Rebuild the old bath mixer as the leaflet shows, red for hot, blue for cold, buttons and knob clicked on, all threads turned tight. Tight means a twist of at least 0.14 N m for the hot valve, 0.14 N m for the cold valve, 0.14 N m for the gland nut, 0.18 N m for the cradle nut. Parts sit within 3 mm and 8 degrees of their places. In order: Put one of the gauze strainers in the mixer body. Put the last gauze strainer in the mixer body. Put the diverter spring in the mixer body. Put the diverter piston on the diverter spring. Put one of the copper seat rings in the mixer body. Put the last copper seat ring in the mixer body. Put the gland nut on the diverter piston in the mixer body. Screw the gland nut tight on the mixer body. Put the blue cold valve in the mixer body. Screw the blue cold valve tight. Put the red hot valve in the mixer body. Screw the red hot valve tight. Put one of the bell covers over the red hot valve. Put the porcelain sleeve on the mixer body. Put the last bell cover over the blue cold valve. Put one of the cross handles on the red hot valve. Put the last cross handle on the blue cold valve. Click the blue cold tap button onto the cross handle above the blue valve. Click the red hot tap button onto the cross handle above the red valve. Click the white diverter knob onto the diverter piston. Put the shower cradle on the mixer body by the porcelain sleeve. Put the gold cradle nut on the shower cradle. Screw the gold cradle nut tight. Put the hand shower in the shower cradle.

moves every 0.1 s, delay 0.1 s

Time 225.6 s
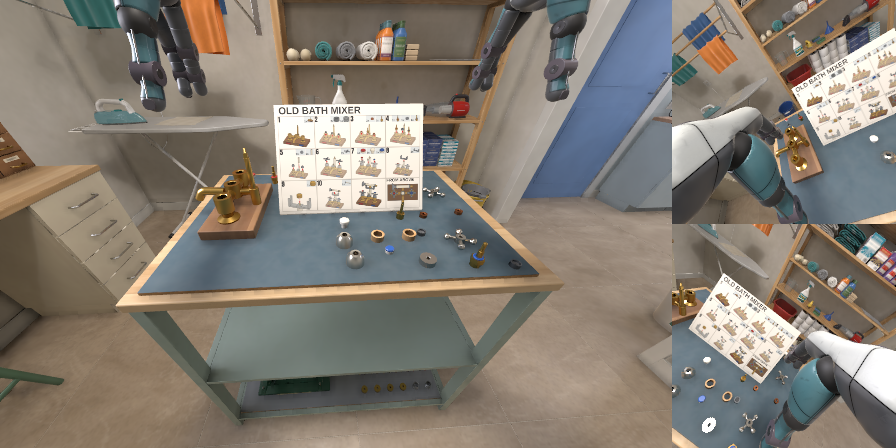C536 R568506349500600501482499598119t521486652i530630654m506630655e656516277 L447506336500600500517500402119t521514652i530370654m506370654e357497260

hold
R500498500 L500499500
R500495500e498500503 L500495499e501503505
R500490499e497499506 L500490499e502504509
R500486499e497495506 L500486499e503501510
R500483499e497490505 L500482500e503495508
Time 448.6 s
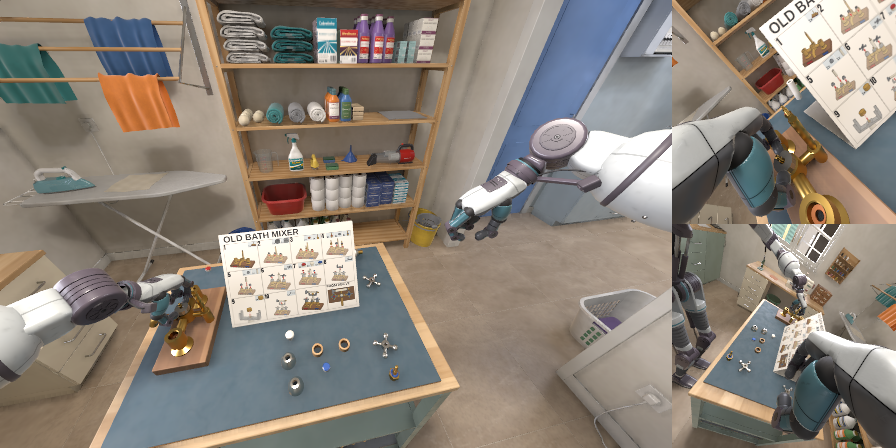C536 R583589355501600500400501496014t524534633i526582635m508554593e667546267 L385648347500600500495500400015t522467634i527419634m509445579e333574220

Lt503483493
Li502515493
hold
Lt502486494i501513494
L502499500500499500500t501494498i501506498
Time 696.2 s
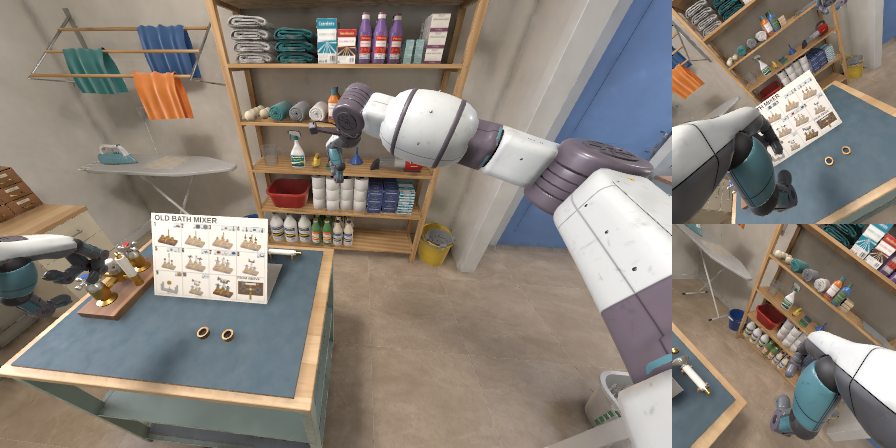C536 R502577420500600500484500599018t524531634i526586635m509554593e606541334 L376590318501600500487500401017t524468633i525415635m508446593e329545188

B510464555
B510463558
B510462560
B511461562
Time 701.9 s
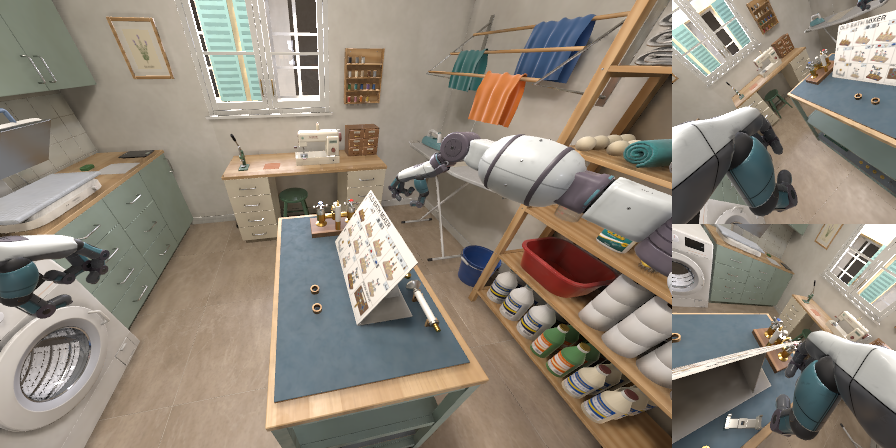C536 R566605424500600500428500570018t524531634i526586635m509554593e641556309 L376589318501600500487500401017t524468633i525415635m508446593e331545186

R504559500500486500500
R501558500500489500500e490522506
R500558500500491500500e489521506
R500557500500492500500e488522506
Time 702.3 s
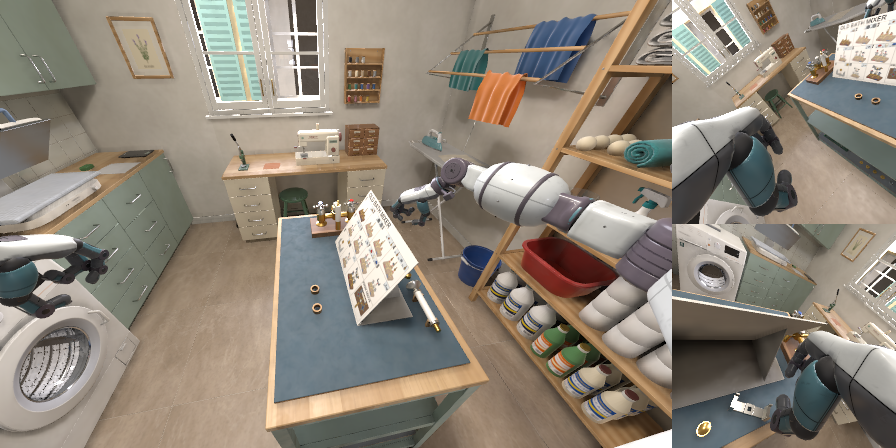C536 R570628424499600500416500554018t524531634i526586635m509554593e639565310 L376589318501600500487500401017t524468633i525415635m508446593e331545186

R500555499500493499500
R500549499500494499500
R500538500500495500500
R500529500500497500500
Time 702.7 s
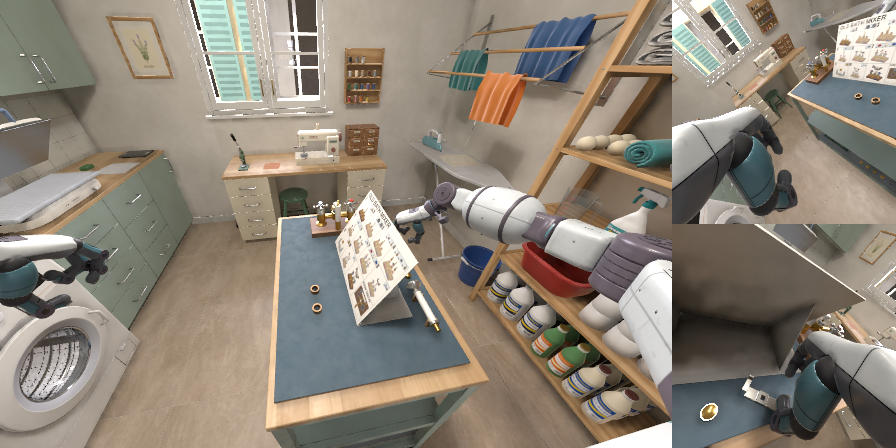C536 R570650423500600499411500545018t524531634i526586635m509554593e634574313 L376589318500600500487500401017t524468633i525415635m508446593e331545186

R499519499501498500500
R500511499
hold
R500501500
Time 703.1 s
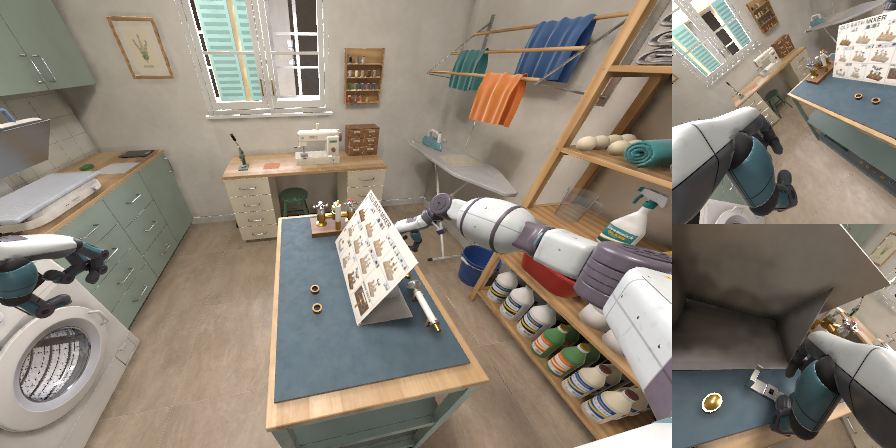C536 R570659423500600500409500542018t524531634i526586635m509554593e631579313 L376589318501600500487500401017t524468633i525415635m508446593e331545186

hold
hold
hold
R496505500500498500500
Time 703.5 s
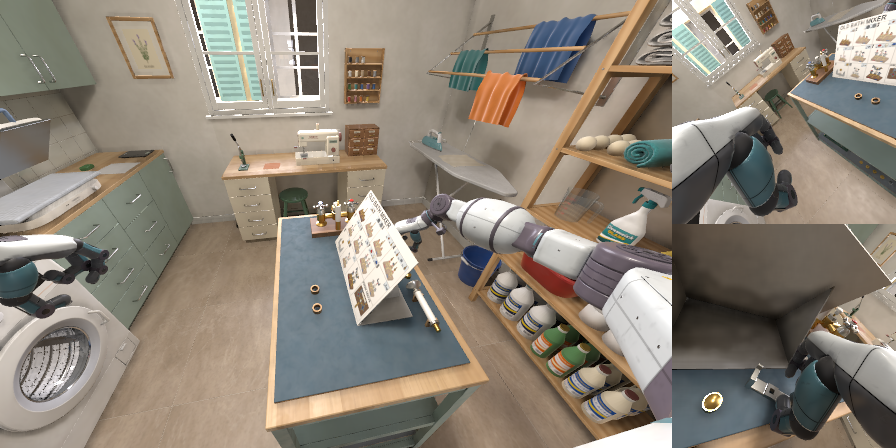C536 R570659423500600500409500542018t524531634i526586635m509554593e631579313 L376590318501600500487500401017t524468633i525415635m508446593e331545186

R493513500500497500500
R492525499499497500500e489509506
R495531500e488511505
R497528500500499500500
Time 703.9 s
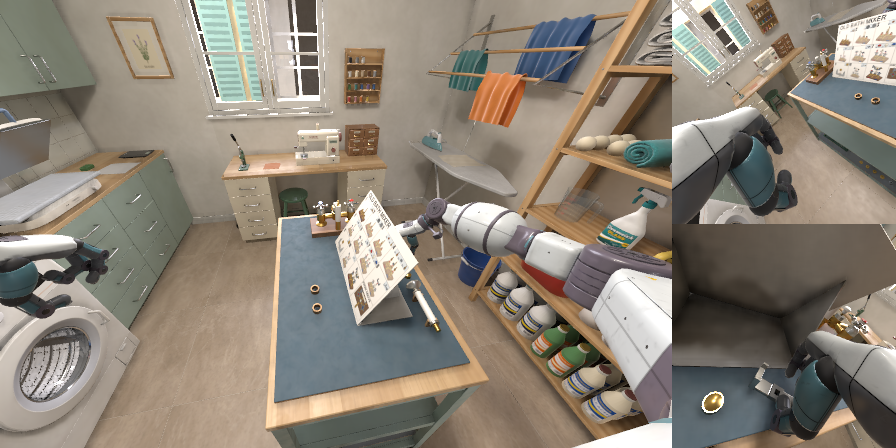C536 R567666423500600499408500539018t524531634i526586635m509554593e629581315 L376590318501600500487500401017t524468633i525415635m508446593e331545186

R498520500
R500512500
R501507499
R500503500
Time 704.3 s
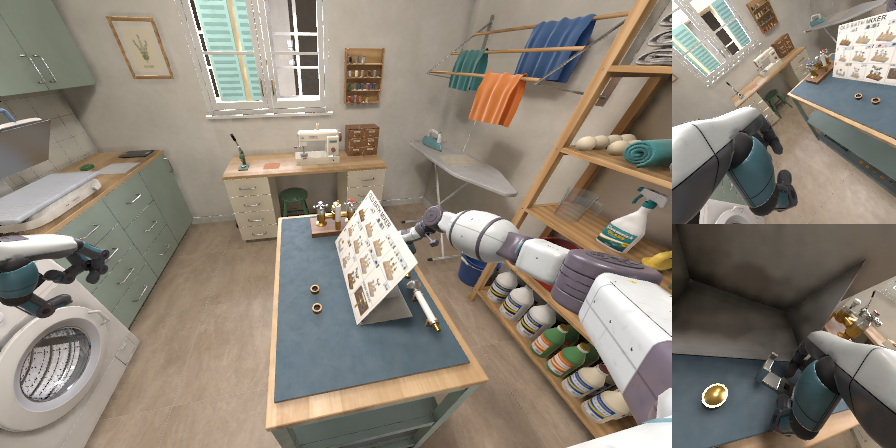C536 R567673424499600499408500538018t524531633i526585634m509554593e625586316 L376590318501600500487500401017t524468633i525415635m508446593e331545186

Ri499500501
R500503500
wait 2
R501501500t500504500i500498501
R501500500t500505500i500496501
hold
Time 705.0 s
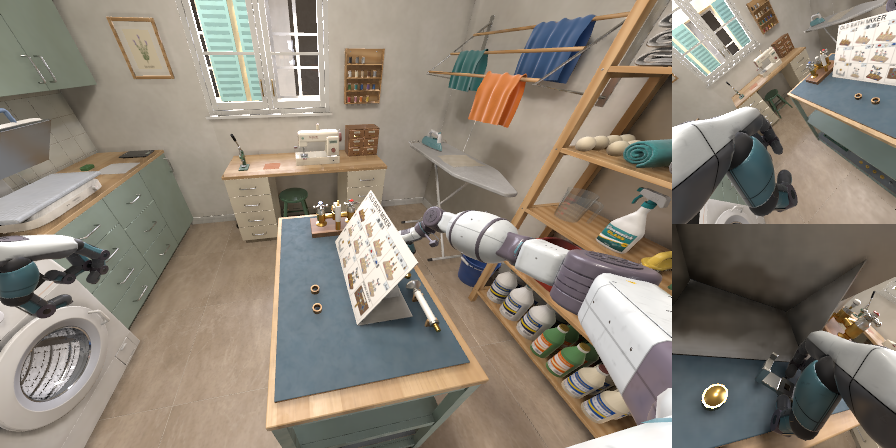C536 R567673424499600500408499538018t524531633i525585635m509554593e625586316 L376590318501600500487500401017t524468633i525415635m508446593e331545186

Rt500498500i501496501
Ri501496501
Ri501495501
Ri500495500
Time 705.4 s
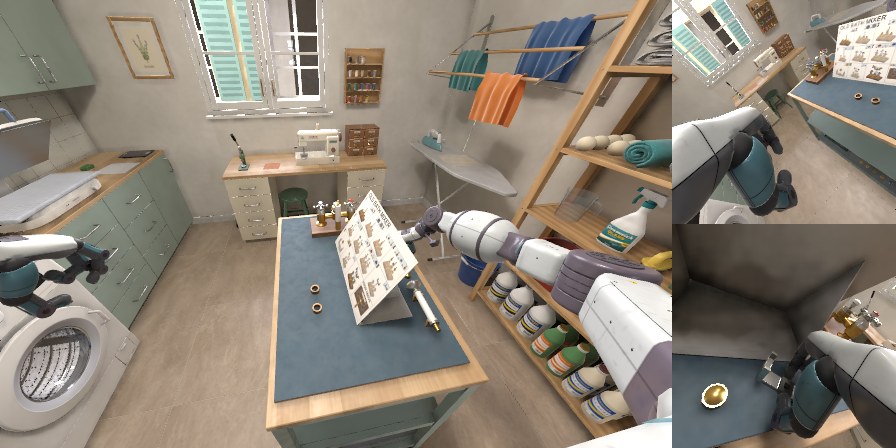C536 R567673424499600500408500538014t524533634i526580635m509554593e625586316 L376590318501600500487500401017t524468633i525415635m508446593e331545186

Ri500495500
Rt500502499i500499499m500500499
Rt500506498i500497498m500500497
Rt501509497i501495497m500499496
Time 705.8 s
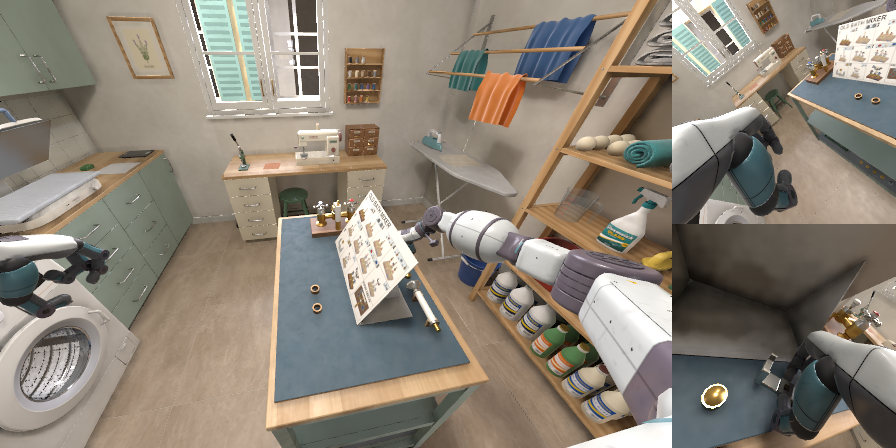C536 R567673424499600500408500538013t524532633i527575635m509554593e625586316 L376590318501600500487500401017t524468633i525415635m508446593e331545186

R500499500i501494497m500500496
Rt500507498i501492497m500500496
Rm500500496
Rm500500496
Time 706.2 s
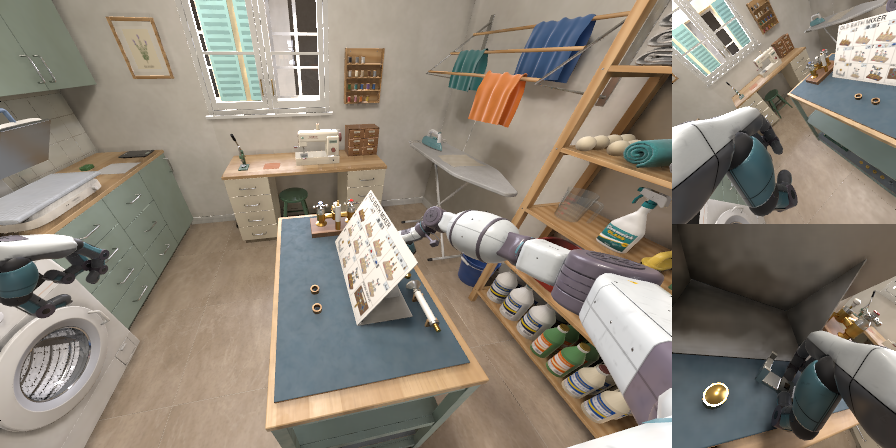C536 R567673423500600499408500538009t525536632i527575635m509554589e625586316 L376590318501600500487500401017t524468633i525415635m508446593e331545186

Rm500500496
hold
R500497500i502491496m500500496
R500492500500501500500
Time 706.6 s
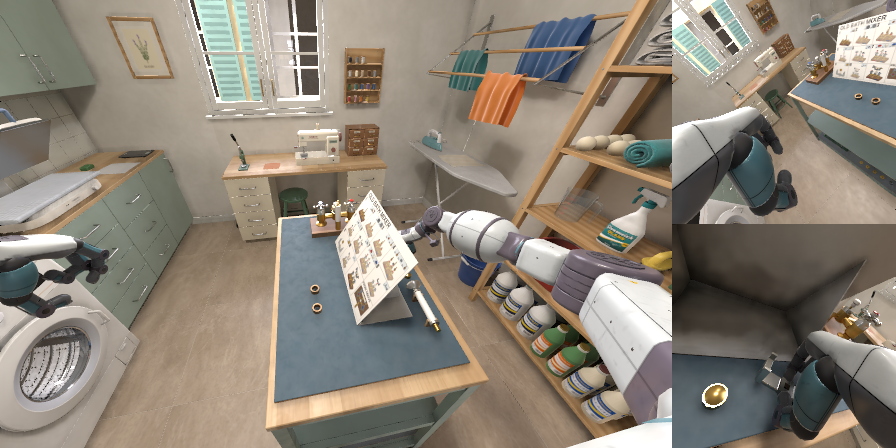C536 R567673424500600500408500538008t524536633i527575635m509554583e625586316 L376590318501600500487500401017t524468633i525415635m508446593e331545186

R500483502500502500500
R500474505500504500500m500501498
R500468516500507500500e502483506
R501466529500511500500
